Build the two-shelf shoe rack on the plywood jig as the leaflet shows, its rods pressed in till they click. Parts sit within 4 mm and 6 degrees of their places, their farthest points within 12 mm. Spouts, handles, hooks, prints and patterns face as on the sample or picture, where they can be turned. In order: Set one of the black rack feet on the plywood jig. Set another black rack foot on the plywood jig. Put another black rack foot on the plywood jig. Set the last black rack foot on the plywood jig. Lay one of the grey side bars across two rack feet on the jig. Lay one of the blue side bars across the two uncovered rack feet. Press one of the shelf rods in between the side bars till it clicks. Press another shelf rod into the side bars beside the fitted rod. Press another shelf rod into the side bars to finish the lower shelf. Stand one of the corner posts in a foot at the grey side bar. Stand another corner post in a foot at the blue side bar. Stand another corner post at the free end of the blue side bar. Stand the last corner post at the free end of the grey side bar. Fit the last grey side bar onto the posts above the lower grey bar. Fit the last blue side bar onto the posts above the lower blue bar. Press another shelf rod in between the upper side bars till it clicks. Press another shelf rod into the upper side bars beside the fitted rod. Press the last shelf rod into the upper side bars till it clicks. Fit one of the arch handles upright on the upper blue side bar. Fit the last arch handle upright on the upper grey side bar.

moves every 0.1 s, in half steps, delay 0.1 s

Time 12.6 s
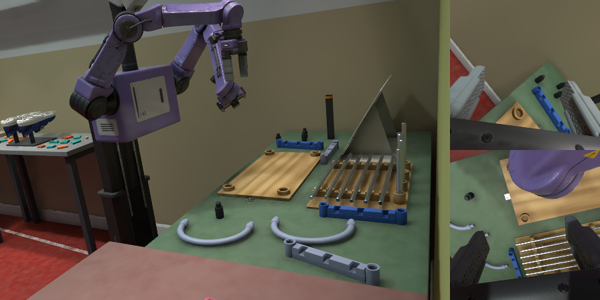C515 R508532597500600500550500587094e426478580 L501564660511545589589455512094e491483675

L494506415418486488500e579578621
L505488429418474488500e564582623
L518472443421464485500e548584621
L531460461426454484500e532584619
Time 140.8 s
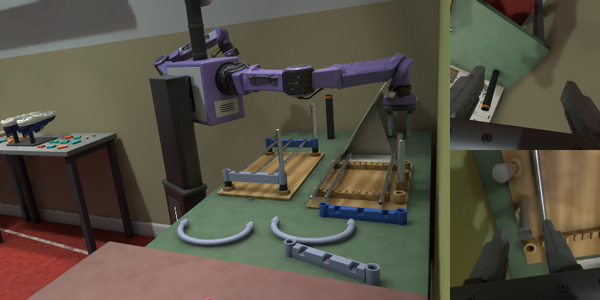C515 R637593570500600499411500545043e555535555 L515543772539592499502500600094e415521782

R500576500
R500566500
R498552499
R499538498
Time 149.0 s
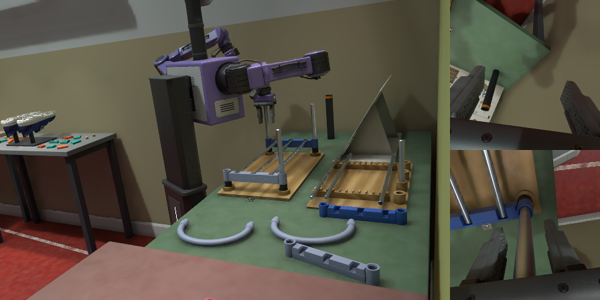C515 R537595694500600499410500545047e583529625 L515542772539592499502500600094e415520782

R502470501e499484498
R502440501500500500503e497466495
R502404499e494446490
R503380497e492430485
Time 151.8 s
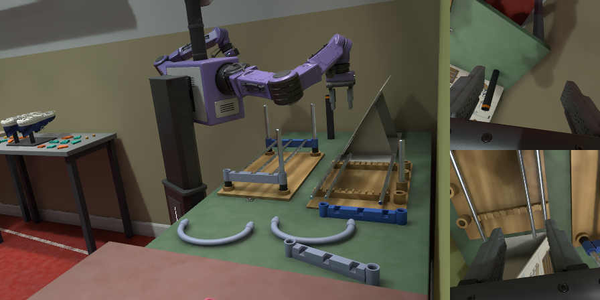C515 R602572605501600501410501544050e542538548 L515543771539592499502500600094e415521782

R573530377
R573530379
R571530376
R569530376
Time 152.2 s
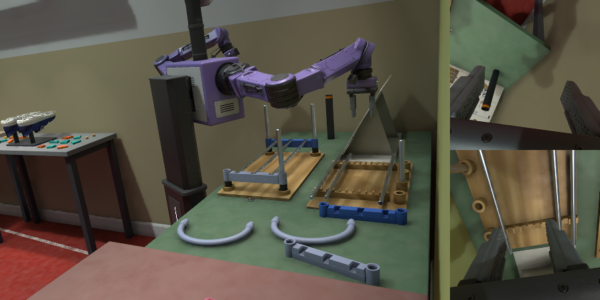C515 R614577585500600501410500544050e541540547 L515543771539592499502500600094e415521782

R569530376
R566530379498500499500
R558528394
R546522415
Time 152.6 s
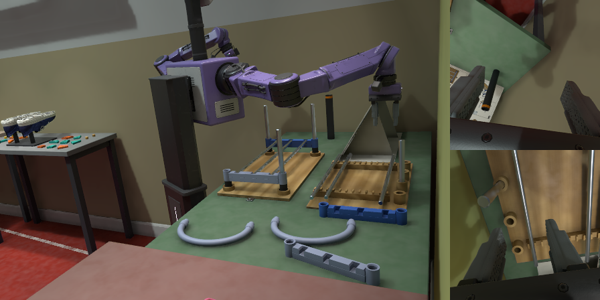C515 R627582562500600501410499544050e546539550 L515543771539592499502500600094e415521782

R527514445
hold
R503504488
hold
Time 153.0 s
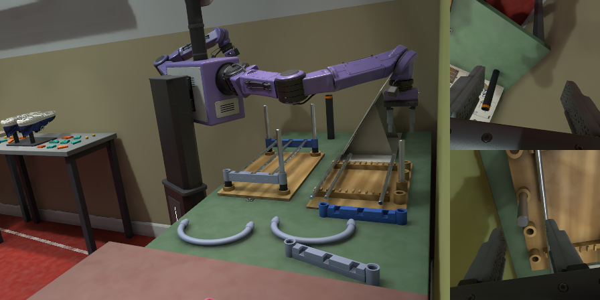C515 R632584554500600501410500544050e548538551 L515543771539592499502500600094e415521782

hold
hold
hold
R499522498499502502493
R499542496
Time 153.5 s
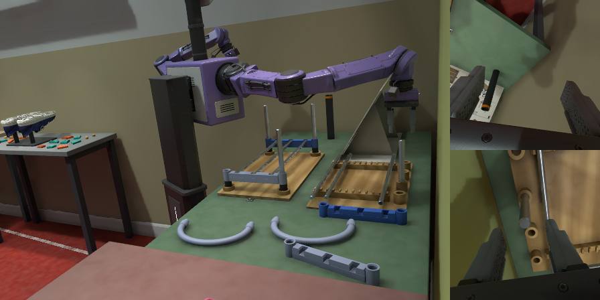C515 R632584553500600500410500544050e548538551 L515543771539592499502500600094e415521782

R499564496
R501576498
R500584500
R498584499
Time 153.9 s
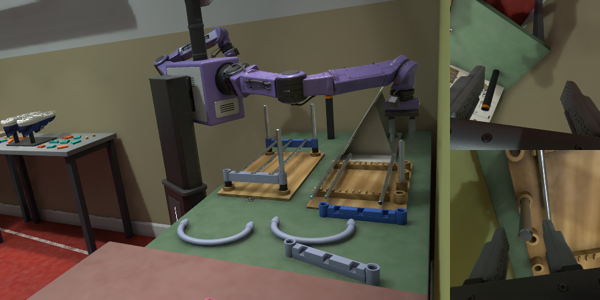C515 R632595553499600500411499545043e548539551 L515543771539592499502500600094e415521782

R498574499
R498562499
R500548500
R500536500
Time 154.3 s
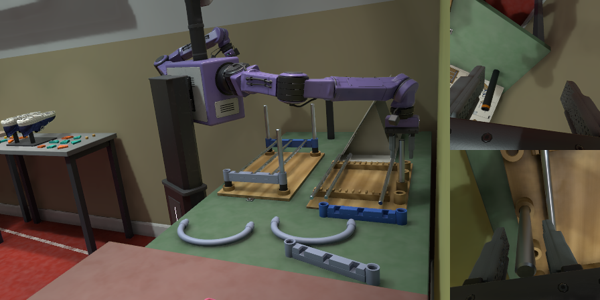C515 R631607553499600500411499545043e549539552 L515543771539592499502500600094e415521782

R500522500
hold
hold
hold
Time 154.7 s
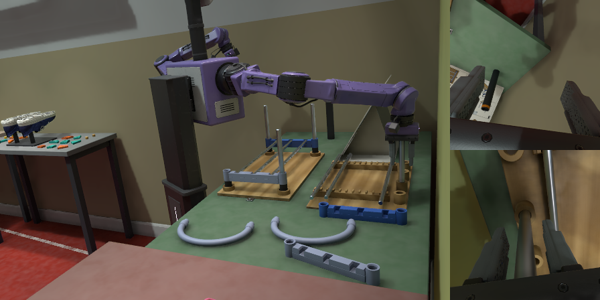C515 R631611553499600500411500545043e550539552 L515543771539592499502500600094e415521782

R500498500500500500460
R500500500500500500460
R500500500500500500460
hold
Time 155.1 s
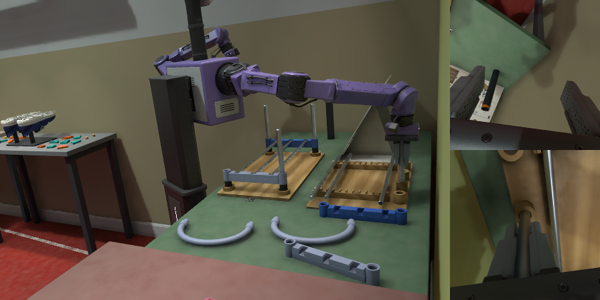C515 R631611553499600500411500545016e550539552 L515543771539592499502500600094e415521782

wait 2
R500476500
R500450500
R500420500
R498402499
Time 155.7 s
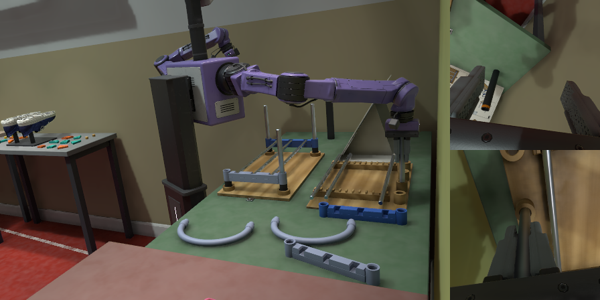C515 R632607553500600500411500545016e549539552 L515543771539592499502500600094e415521782

R498398499
R500406500
R500428500
R500450500
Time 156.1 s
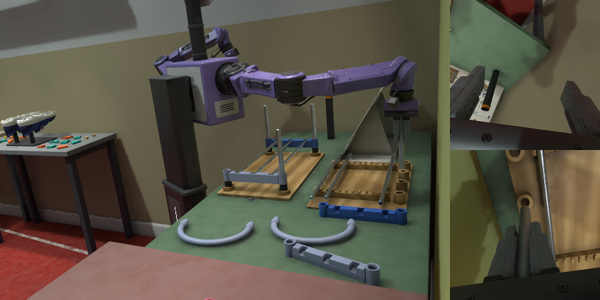C515 R631590553500600500411500545016e548539551 L515543771539592499502500600094e415521782

R500472500
R500486500
hold
hold
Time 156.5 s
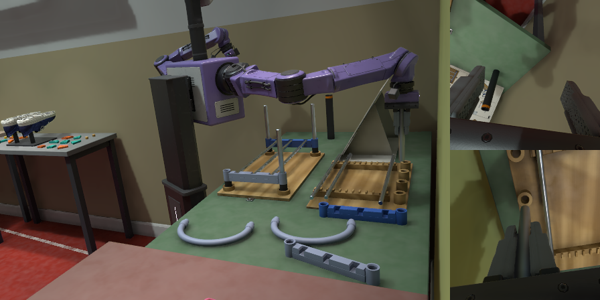C515 R631586553499600500411500545016e548538551 L515543771539592499502500600094e415521782

hold
B499500501
B492500507
B480500520
R496498499 B465499537
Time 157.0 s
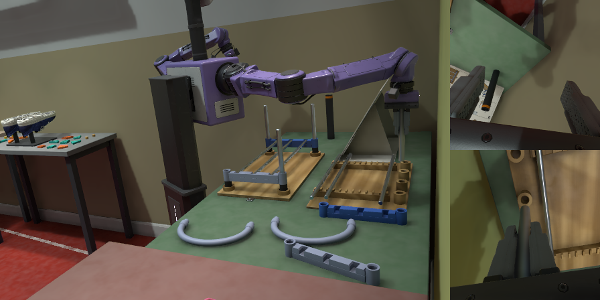C515 R630586552499600499411499545016e545538549 L514543771538592499502500600094e412521780

L487494494 B453497555
R490492499 B445496563
R493494502 L488498499 B441495565
B441495562
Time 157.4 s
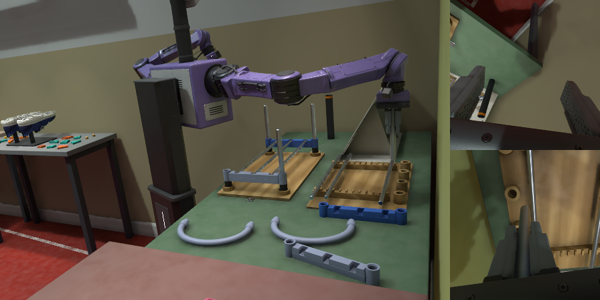C515 R625585563500600500405500532016e543538550 L480543764539592504488500599094e375521758

B445495556
R505504497 B453496546
B465497534
R504502501 L505502504 B479497520
